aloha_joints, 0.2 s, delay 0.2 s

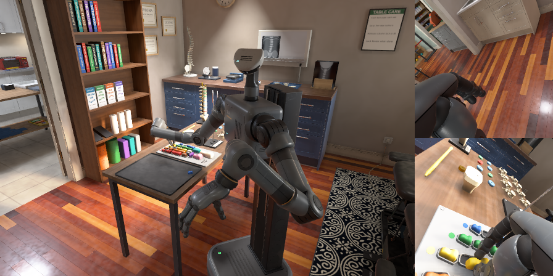R joints 18 26 42 60 -31 -106 109, 301 -694 60, -4 -4 -100, -92 -38 5, 0, tips 16 36 123, 24 56 124, 6 45 64, -14 42 56. L joints -7 48 37 133 60 -99 11, 421 454 329, 0 0 -100, -100 0 0, 96, tips 17 13 122, 29 -106 123, 6 -107 125, -18 -107 121. Torso joints 658. Base. Camera 586 1006 833, -28 -87 -39, -95 31 -1
[-0.123, 0.841, 0.649, 2.322, 1.054, -1.730, 0.198, 1.00, 0.017, 0.013, 0.122, 0.029, -0.106, 0.123, 0.006, -0.107, 0.125, -0.018, -0.107, 0.121, 0.317, 0.460, 0.738, 1.053, -0.537, -1.855, 1.907, 0.00, 0.016, 0.036, 0.123, 0.024, 0.056, 0.124, 0.006, 0.045, 0.064, -0.014, 0.042, 0.056, 0.658, 0.000, 0.000, 0.000]

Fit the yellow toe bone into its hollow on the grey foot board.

[-0.123, 0.842, 0.649, 2.322, 1.054, -1.730, 0.198, 1.00, 0.017, 0.013, 0.122, 0.029, -0.106, 0.123, 0.006, -0.107, 0.125, -0.018, -0.107, 0.121, 0.331, 0.490, 0.766, 0.960, -0.527, -1.830, 1.980, 0.00, 0.019, 0.046, 0.120, 0.023, 0.047, 0.121, 0.006, 0.045, 0.064, -0.013, 0.042, 0.056, 0.658, 0.000, 0.000, 0.000]
